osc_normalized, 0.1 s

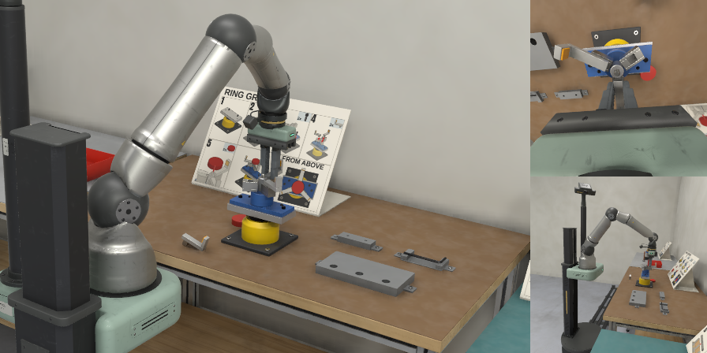R 581 2 1020, 0 0 -100, -2 100 0, 15. Base. Camera -1106 -1050 1691, 80 50 -32, 55 -84 4

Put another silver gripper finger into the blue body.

[0.000, 0.000, 0.000, 0.000, 0.000, 0.000, 0.46, 0.000, 0.000, 0.000]
